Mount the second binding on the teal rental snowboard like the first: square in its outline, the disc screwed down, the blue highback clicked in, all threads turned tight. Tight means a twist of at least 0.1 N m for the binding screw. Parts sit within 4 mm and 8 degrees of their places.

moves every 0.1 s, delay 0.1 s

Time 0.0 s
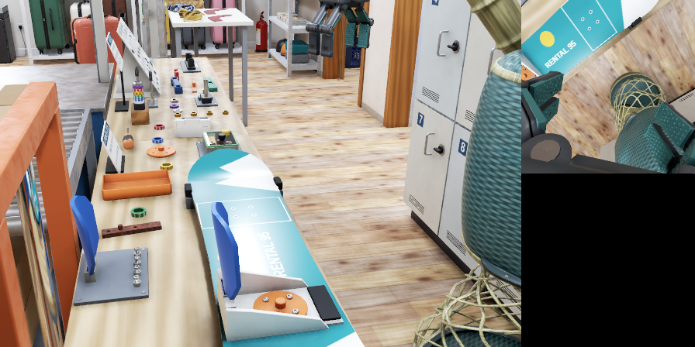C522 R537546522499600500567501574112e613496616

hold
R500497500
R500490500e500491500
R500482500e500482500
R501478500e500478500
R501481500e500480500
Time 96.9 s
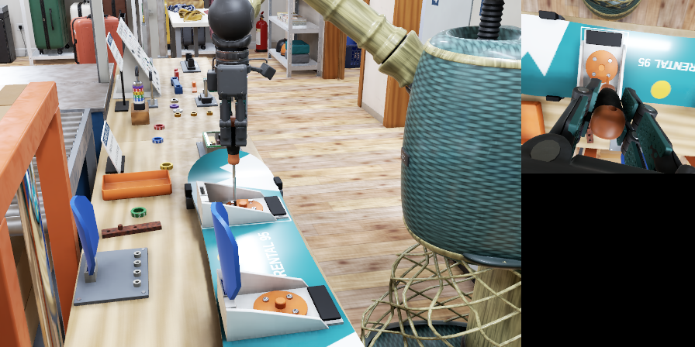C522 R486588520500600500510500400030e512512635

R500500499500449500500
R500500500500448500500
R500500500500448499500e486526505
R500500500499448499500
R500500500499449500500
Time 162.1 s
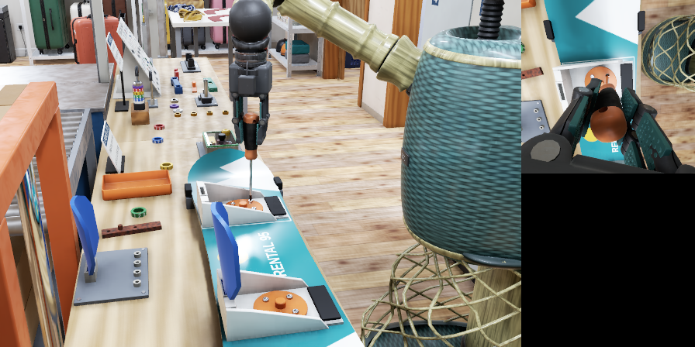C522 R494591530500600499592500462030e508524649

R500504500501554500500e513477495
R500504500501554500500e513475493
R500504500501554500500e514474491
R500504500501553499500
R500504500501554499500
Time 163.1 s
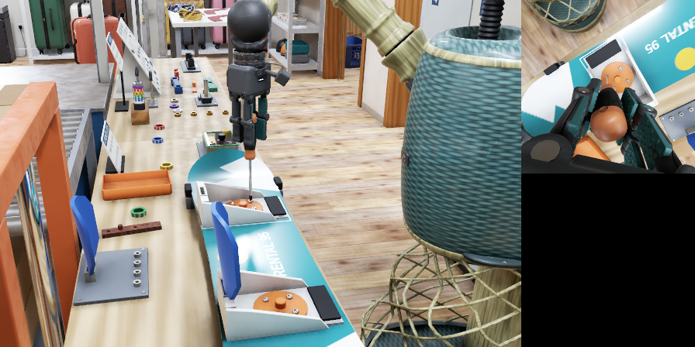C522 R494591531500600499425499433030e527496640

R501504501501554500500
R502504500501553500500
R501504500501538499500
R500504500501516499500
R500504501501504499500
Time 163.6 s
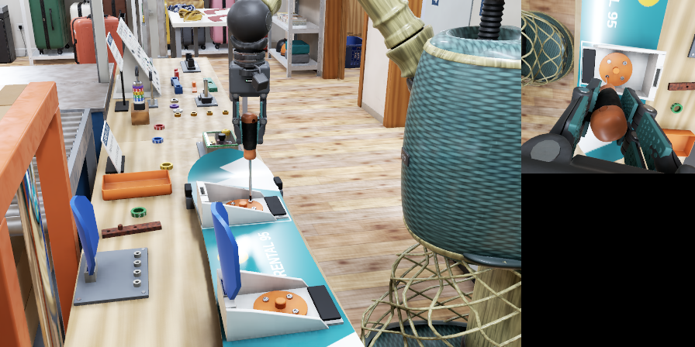C522 R494591531499600499400499501030e537485632

hold
hold
R501500500501497500500
R501495500501492499500
R501493500501478499500
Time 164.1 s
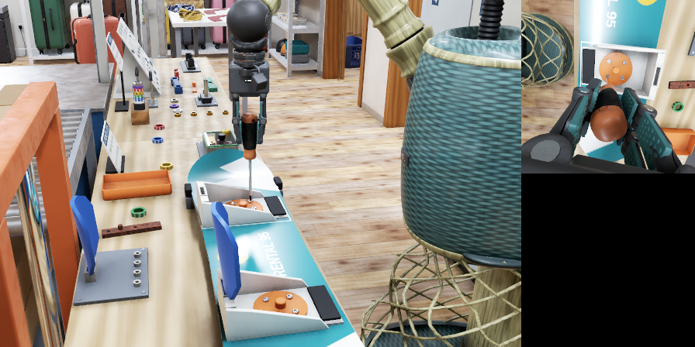C522 R494590531500600499400500497030e537485632

R500496500500461499500
R499500500500451500500
R500500500500449500500
R501499499499448499500e475530518
R501500499499449499500
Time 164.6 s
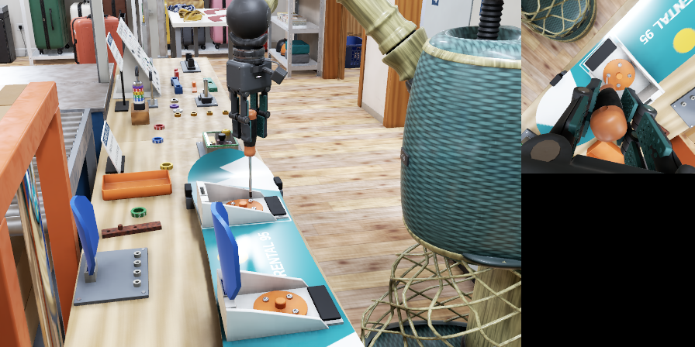C522 R494589531500600500439500421030e525498641

R499501500500449500500
R500500500500448500500
R501499500500449499500e480529511
R500500500499449499500
R500501500499448499500
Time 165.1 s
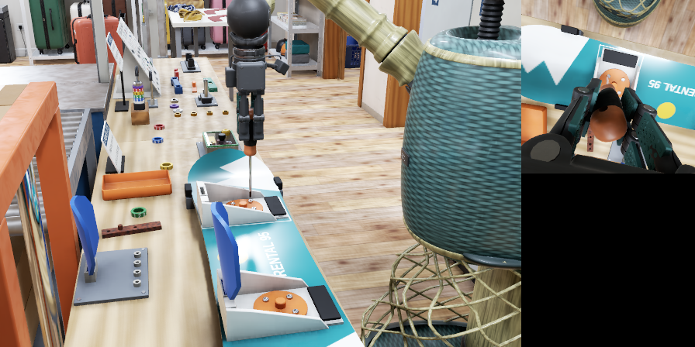C522 R494589531500600500531500405030e515513648

R501500500500449500500
R501500499500448500500
R500500499500448500500
R500500500500448499500e486526504
R501500500500449499500
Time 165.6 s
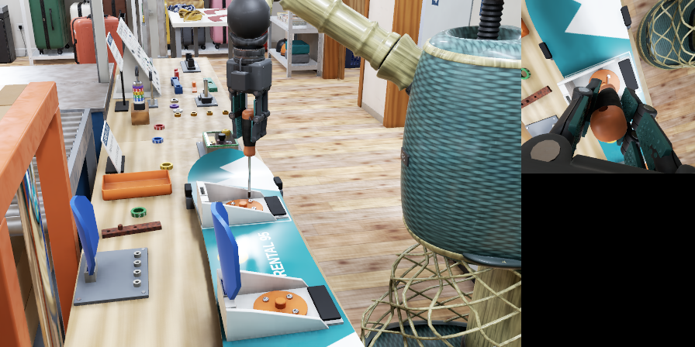C522 R494589531500600500593500463030e509523650

R500500500499449500500
R500500500499449500500
R500500500500448499500e489524499
R500500500500448499500
R500500500500449500500
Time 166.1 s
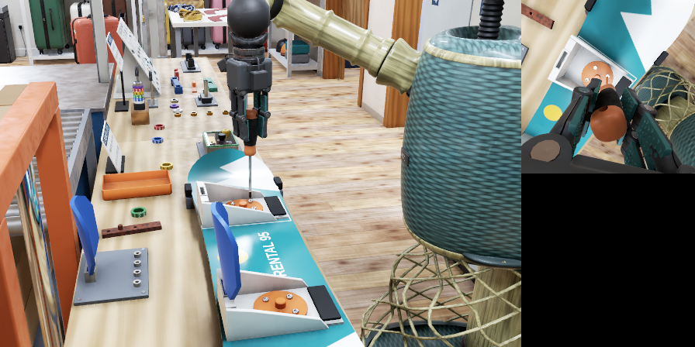C522 R494589531501600500576500565030e502539651

R501499500500449500500
R501500499500448500500e491522498
R500500499500449500500
R500500500500464500500
R500499500500485500500
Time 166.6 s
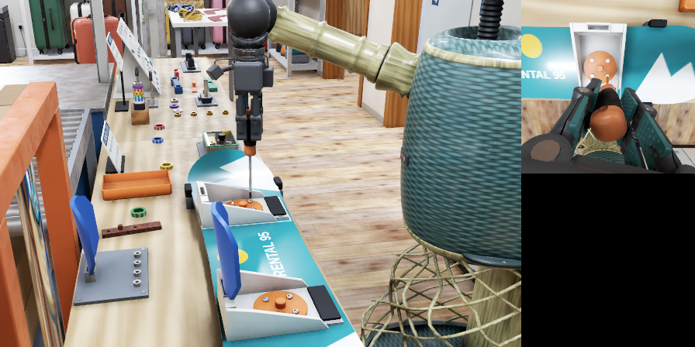C522 R494589531500600500498500600030e498548650

hold
hold
R501502500
R501504500
R500507500
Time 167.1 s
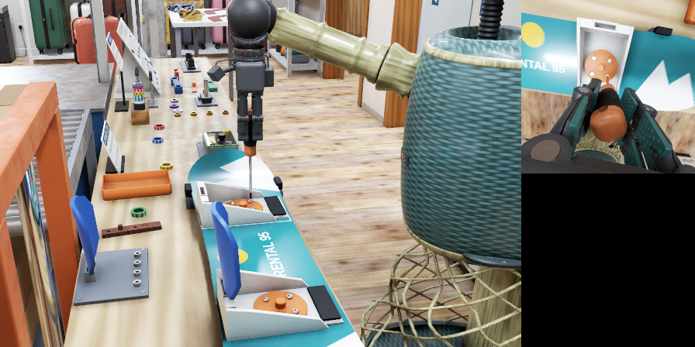C522 R494590532500600500495500600030e498549650

R500508500500504500500
R501506500500522500500
R501504499501541500500e504488501
R501504499501551500500e505486500
R501505499501553500500
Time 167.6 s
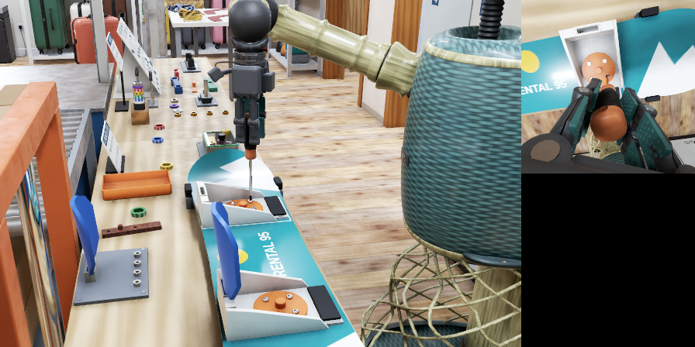C522 R494591531500600500545500589030e499544651

R501504499500553500500
R500504499500553500500
R500504499501553500500e507482499
R500504499501553500500
R500504499501553500500
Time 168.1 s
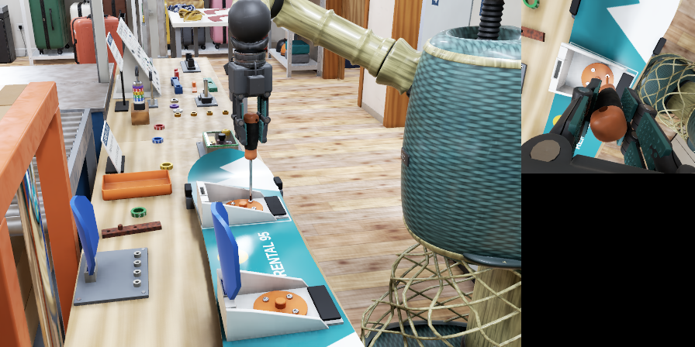C522 R494591531500600500599500511030e504533651

R500504499501554500500
R500504499501554501500e510478496
R500504499501553500500
R500504500501553500500
R500504500501553500500
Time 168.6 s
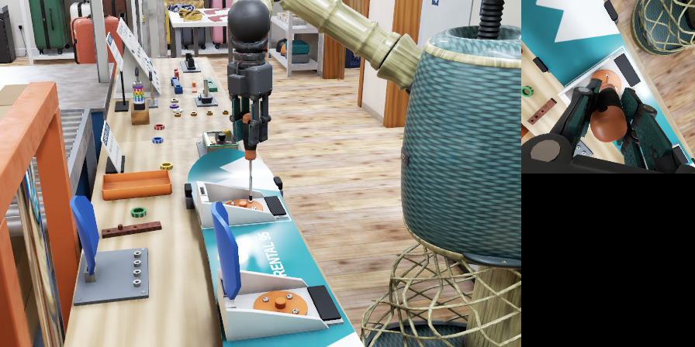C522 R494591531500600499563499422030e510520649

R500505499501553500500
R500505499502553500500e514476490
R500505499502553500500e514476490
R500505500501553500500
R500505501501553500500
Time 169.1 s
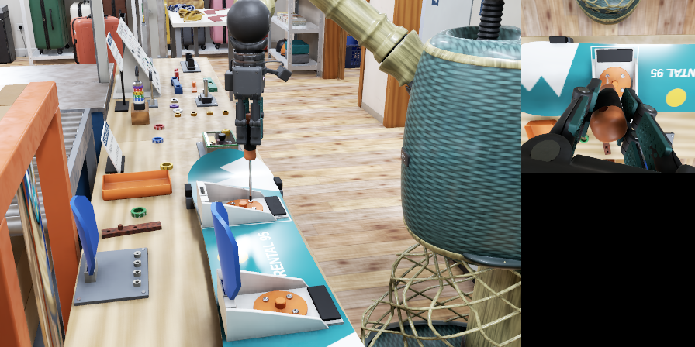C522 R494591531500600500478500402030e517509646

R500505500501553500500
R500505500501553500500
R500505500501553500500e521474483
R501505500501553500500
R501505500501550500500
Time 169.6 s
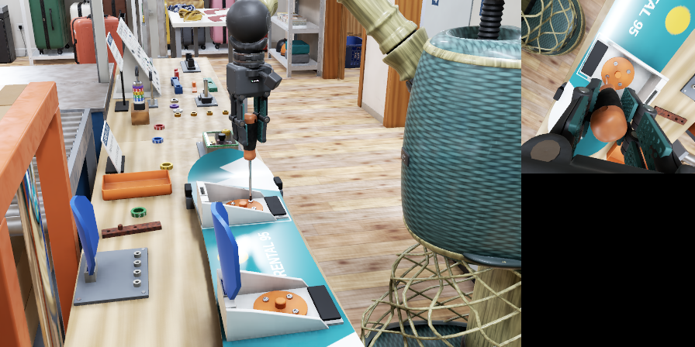C522 R494591531500600499403500474030e531491637

R501505500501531500500
R500504500501511500500
hold
hold
R501499500501496500500
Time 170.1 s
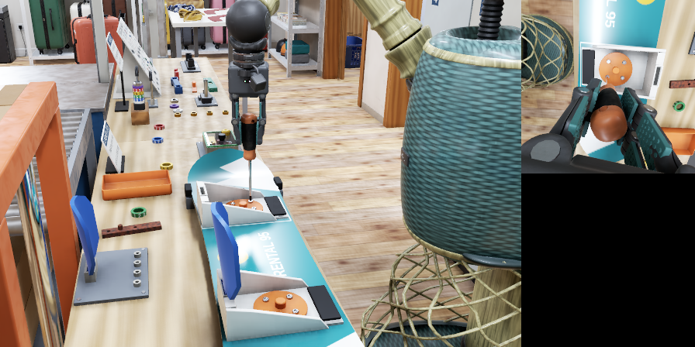C522 R494591531500600499400500502030e535487633

R501494500501489500500
R500494500501473499500
R500497500500457499500
R499500500499450499500
R500500500499449500500e475530519
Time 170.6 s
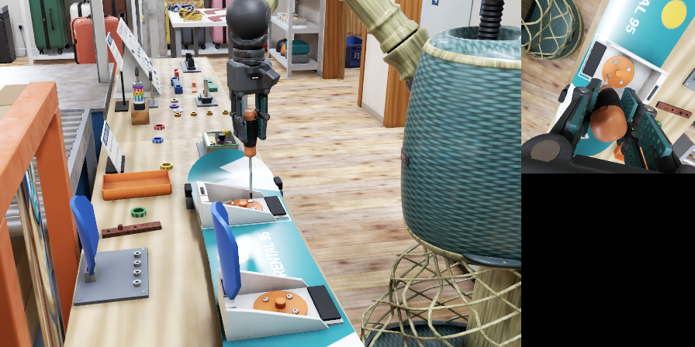C522 R494590531500600500411500455030e530492638

R501500500500448500500
R500500500500449500500
R500500500500448499500
R500500500499448499500
R500500500499449499500
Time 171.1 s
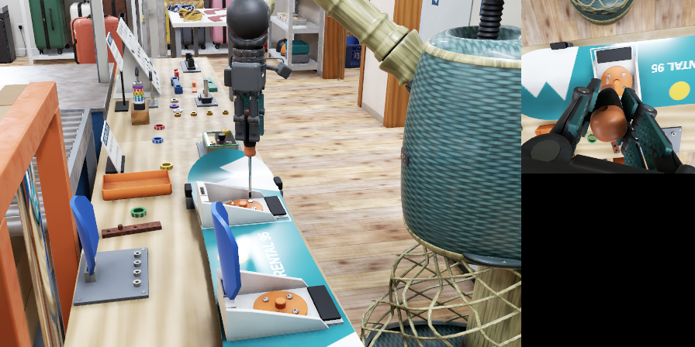C522 R494590531500600500498500400030e516510647

R500500500500448500500e483528508
R500500500500448500500
R500500499500448500500
R500500499500449499500
R501500500500449499500
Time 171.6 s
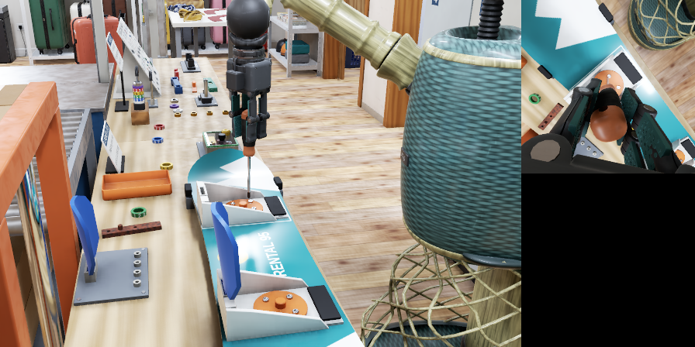C522 R493589531500600500576500435030e510522649

R500500500499448499500e488525504
R500500500499449500500
R500500500500449500500
R501500500500448500500e490522500
R501500499500448499500
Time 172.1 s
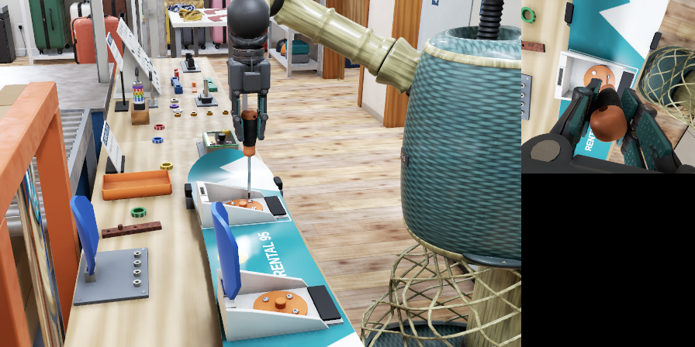C522 R494589531500600500593500536030e503536651

R500500500500448499500
R500499500500448500500e491522499
R500500500499448500500
R500501500500449500500
R500500500500453500500
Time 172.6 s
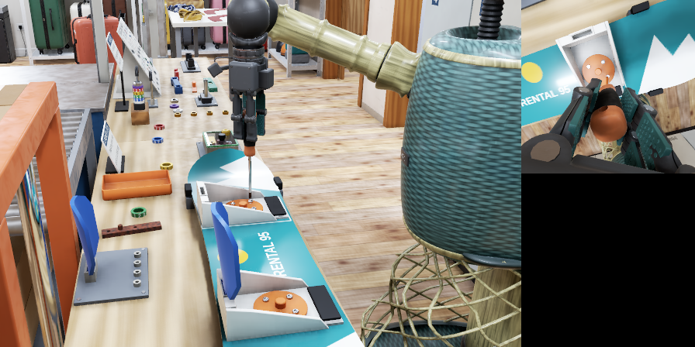C522 R493590532500600500522500598030e498548650

R501499499500470500500
hold
hold
R500500500500500500500
hold
hold
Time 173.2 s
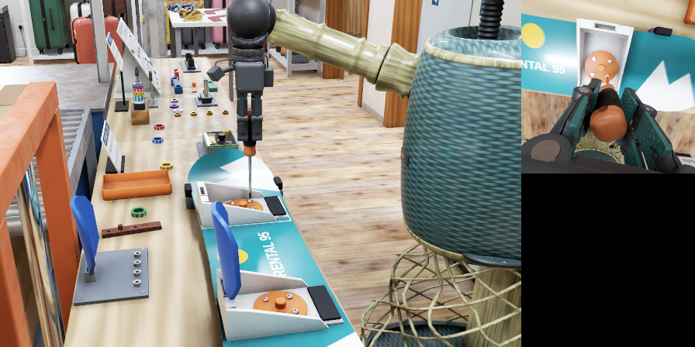C522 R494590532500600500495500600030e497550650

R501501499
R501503499
R501507500
R500509500500503500500
R500506500500522500500e501499501
R501505499500542500500e503492501
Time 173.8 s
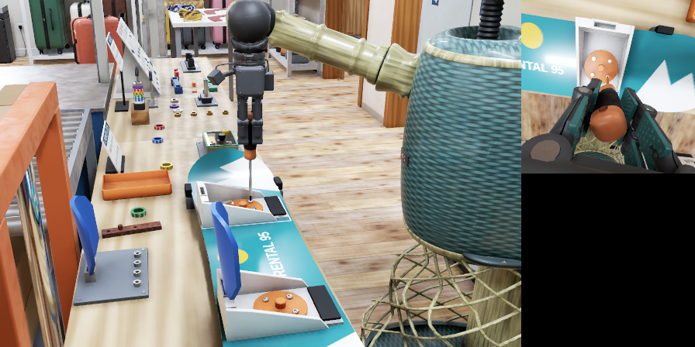C522 R494591531500600500502500600030e497550650

R501505499500551500500e505486501
R501505499500553500500e506484502
R500505499500553500500
R500505499500553500500
R500505499500553500500
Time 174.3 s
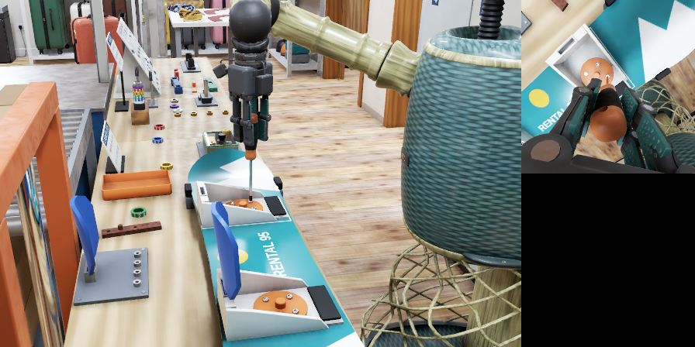C522 R494591531500600500583500557030e501540651

R500505499501554500500e508481499
R500505499501553500500e508481498
R500505499501553500500e509480498
R500505499501553500500e509479496
R500505499501553500500e510478496
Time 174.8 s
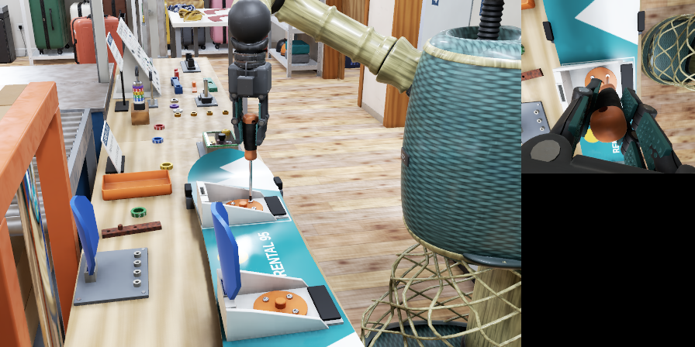C522 R494591531500600499592500461030e506528650

R500505500501553500500e511477496
R500505500501554500500e512477495
R500505500501554500500
R500505499501553499500
R500505499501553499500
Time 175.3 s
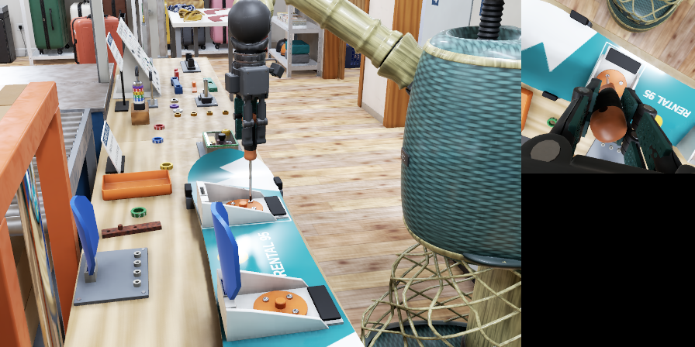C522 R494591531500600499527499404030e512518648

R500505499501554500500
R500505500501554500500e516475489
R500505500501553500500e516477489
R500505500501553500500
R500505500501553500500
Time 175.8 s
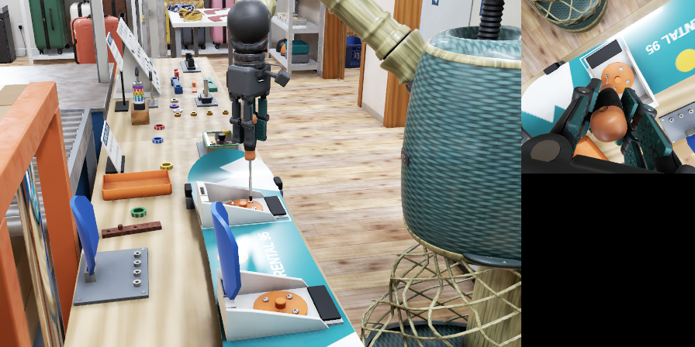C522 R494591531500600500427499432030e523500642

R500505500501554500500
R500505500501550500500
R500505501501531500500
R501505501501511500500
R500505501
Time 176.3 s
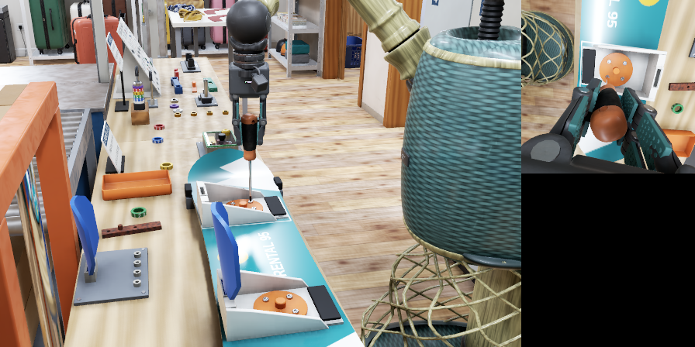C522 R494591531499600500400499502030e533489635

hold
R500504500
R500499500501497500500
R500494500500490499500
R500493500500473499500e486515512
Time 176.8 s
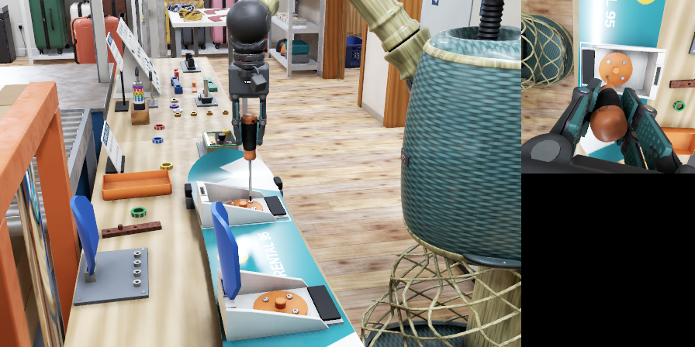C522 R494591531500600500400500499030e532490636

R500497500500457500500e478524516
R500501500500450500500
R500500500500449500500
R500499500499448500500
R500500500499448499500
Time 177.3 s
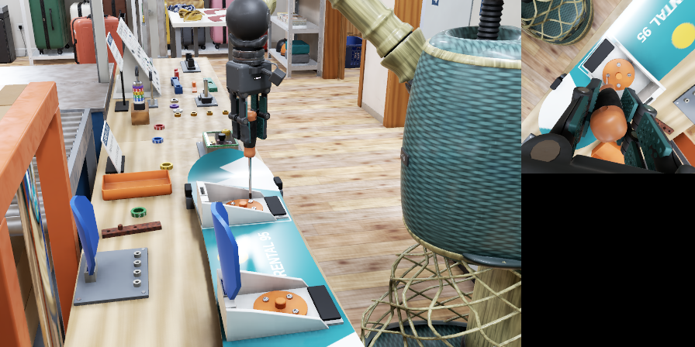C522 R494590531500600500434500425030e521504644

R500501500500449499500e480529510
R500500499500448500500
R500500500500448500500
R501500500500449500500
R501500500499449500500
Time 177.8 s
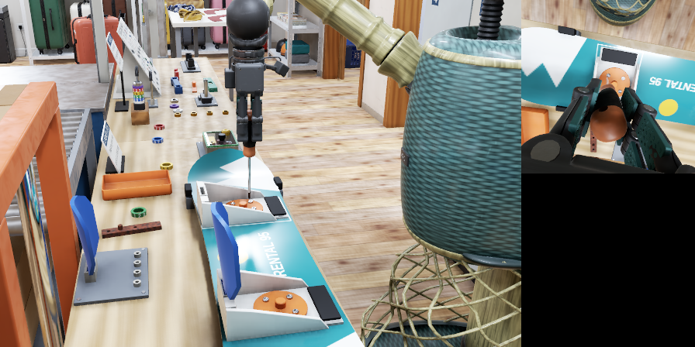C522 R494590531500600500517500401030e513516648

R500500500499448499500e485528504
R500500500500448499500
R500500500500448500500
R500499499500449500500
R501500500500449500500e489524501
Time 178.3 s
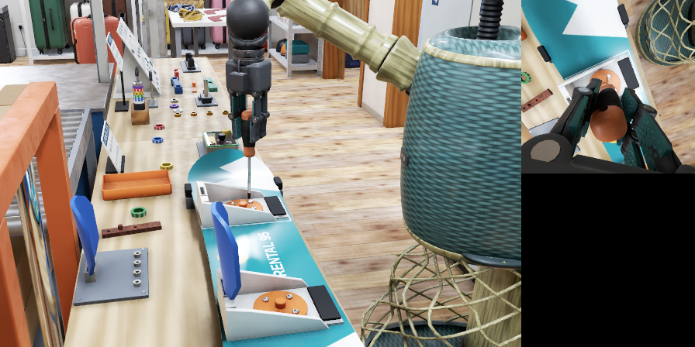C522 R493590531500600500591500459030e506529650

R500501500500448499500
R500500500500448499500
R500499499500448500500
R501500499499449500500e491521499
R500501500499449500500
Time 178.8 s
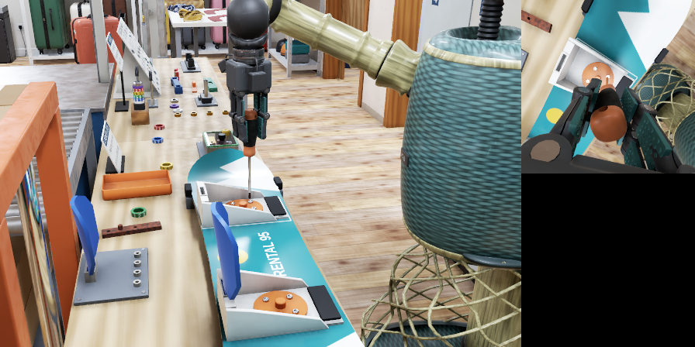C522 R494590531500600500585500553030e501540650

R500500501500448500500
R501499500500448500500e493520497
R500500499500452500500
R499501500500470500500
hold
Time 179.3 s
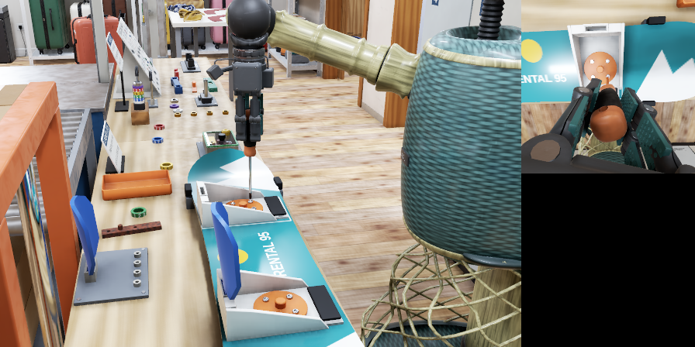C522 R494590531500600500505500600030e497551650

hold
hold
R501501500
R502503500
R501507500
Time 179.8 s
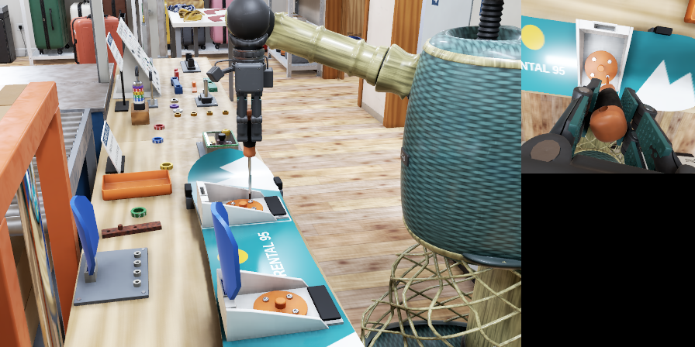C522 R494590531500600500497500600030e497552650

R500509500500503500500
R501506500500522500500
R501505499501542500500e503490501
R501505499501550499500e504488500
R500505499501552499500e505485501
